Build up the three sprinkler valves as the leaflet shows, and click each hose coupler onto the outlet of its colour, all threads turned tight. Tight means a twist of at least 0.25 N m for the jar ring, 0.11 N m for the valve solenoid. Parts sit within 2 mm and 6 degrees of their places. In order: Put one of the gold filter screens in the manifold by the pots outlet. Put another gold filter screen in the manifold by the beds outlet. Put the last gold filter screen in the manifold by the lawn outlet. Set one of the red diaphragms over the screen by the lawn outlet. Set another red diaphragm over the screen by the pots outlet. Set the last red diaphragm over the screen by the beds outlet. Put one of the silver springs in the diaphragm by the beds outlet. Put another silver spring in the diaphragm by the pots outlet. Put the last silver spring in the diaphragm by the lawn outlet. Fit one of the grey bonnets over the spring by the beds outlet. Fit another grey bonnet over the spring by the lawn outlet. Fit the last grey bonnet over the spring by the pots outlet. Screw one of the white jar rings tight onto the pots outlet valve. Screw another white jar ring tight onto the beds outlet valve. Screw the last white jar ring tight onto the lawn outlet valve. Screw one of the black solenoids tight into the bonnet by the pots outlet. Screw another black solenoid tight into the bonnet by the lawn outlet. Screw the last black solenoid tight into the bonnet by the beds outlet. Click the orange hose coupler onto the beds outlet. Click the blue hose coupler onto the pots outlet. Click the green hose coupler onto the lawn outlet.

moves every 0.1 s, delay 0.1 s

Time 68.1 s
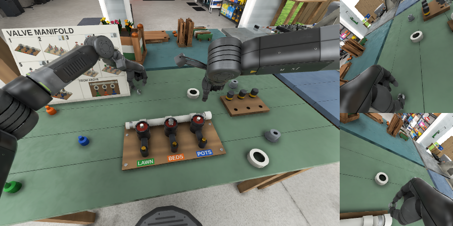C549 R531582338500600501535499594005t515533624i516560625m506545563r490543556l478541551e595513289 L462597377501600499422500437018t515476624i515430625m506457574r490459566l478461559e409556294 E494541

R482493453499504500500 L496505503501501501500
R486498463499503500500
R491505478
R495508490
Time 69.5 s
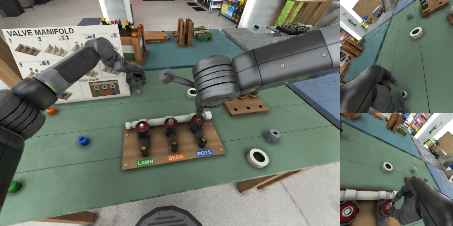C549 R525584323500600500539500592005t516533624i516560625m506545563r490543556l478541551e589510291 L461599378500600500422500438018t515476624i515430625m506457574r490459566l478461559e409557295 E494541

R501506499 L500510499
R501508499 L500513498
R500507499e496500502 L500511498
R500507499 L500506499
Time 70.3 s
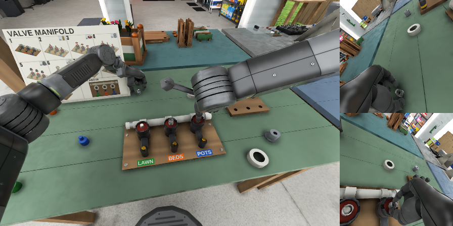C549 R525589323500600500539500592005t516533624i516560625m506545563r490543556l478541551e588511292 L461605378500600500421500439018t515476624i515430625m506457574r490459566l478461559e410560295 E494541

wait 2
Rt500505499i500495499 Lt500496500i500504500
Rt500501500i500499500
Rt500499500i500501500 Lt500496500
Rt500498500i500501500 Lt500496500i500504500
Rt500498500i500502500 Li500504500
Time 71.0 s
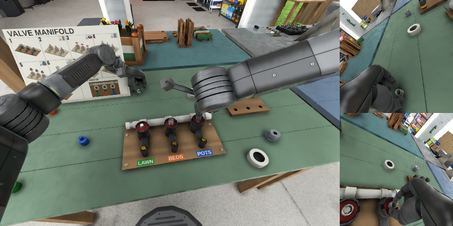C549 R525589323500600500539500592007t516532624i516562626m506545563r490543556l478541551e588511292 L461605378500600500421500439012t515472624i515434625m506457574r490459566l478461559e410560295 E494541

Rt500497500i500503500 Lt500496500i500504500
Rt500492500i500509500m500498503r500499504l500500502 Lt500497500i500504500
Rt500487500i500513500m500497505l500499503 Lt500496500i500504500
Ri499511500m500499509r500498507l501498506 Lt500496500i501505500
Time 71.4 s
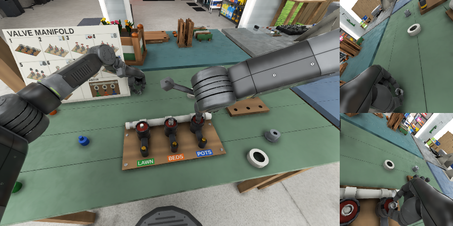C549 R525589323500600500539500592015t515526624i516568626m507544564r490542558l478541552e588511292 L461604378500600500421500439006t515468624i515438625m506457574r490459566l478461559e410560295 E494541

Rm500500506 Lt500497499i500503499
Rm500501505r500501503l500500503 Lt501493497i501507497m500500498r500500498l501500498
Rm500501503r500500502l500500502 Lt501490496i501510496m500500497r500500497
Rr500500502l500500502 Lt501490497m500500497l501500497
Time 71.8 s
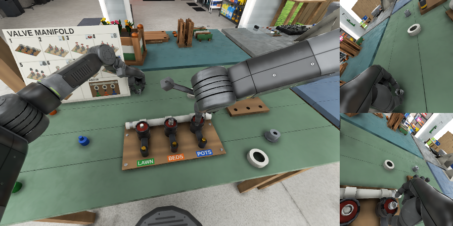C549 R525589323500600500539500592027t515517624i515576626m506543572r490541563l479540557e588511292 L461604378500600500421500439005t515468624i515439625m506457573r490459565l479461559e410560295 E494541

Lm500500497r500500497
R500495500 L500495497m500500497r500500497l501500498
R501486500r500499501 L501489493m500500497l500500498
R507481508501499500500 L503483484m500500497r500500497l500500498
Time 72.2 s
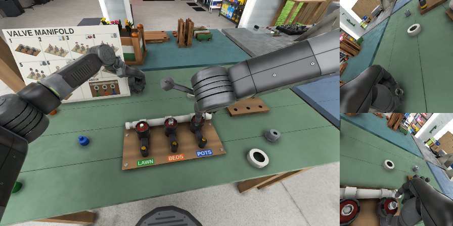C549 R525588323500600500539500592028t515517624i515576626m506544574r490541565l478540559e589511292 L461604378500600500421500439004t515467624i516440625m507457570r490460561l479461556e410560295 E494541

R518482520501497500500 L507481470e476490489
R528488532500495500500 L509482459m500500497r500499497l500499498e469489484
R534493539500494500500 L511482452
R537498542500493500500 L512482450m500500497l500499498
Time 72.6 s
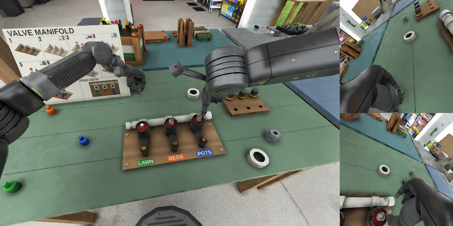C549 R533581333500600500535500594028t515517624i515576626m506544574r490540566l478540559e600513286 L464597365500600500421500438004t515467624i516440625m507456566r490459558l479460553e397555288 E494541

R537500543501493500500 L512483448m500499498r499499498
R536502542501493500500e518514492 L511483448
R536504542501493500500 L511482448
R536505542501492500500 L511482449m500499499r500499499l500499499e485488486
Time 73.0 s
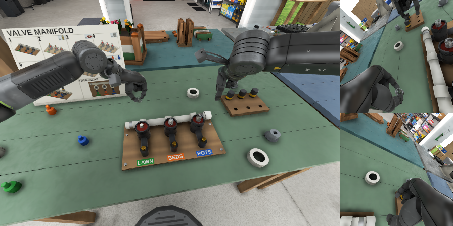C549 R546582349500600500526500597028t515517624i515576626m506544574r490540566l478540559e607519283 L468591347500600500421500438004t515467624i516440625m507456563r490458556l478459551e390553283 E494541

R535508542501492500500 L511483449e486488487
R535510543501492500500 L511484451e490489490
R535512542500493500500 L510487454e494491493
R534511541501493500500 L508491464
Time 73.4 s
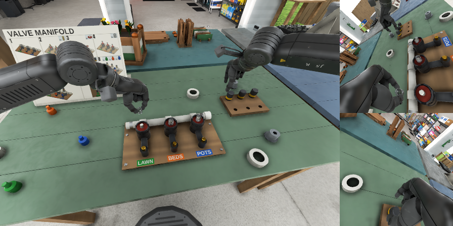C549 R564586369500600500514500599028t515517624i515576626m506544574r490540566l478540559e610527284 L473584324500600500421500438005t515467624i516440625m507455563r490457556l478458550e383547277 E494541

R534512541501493500500 L505499475
R532512540501494500500 L502503487
R529512538501495500500 L501503495
R523511531501496500500 L500500498
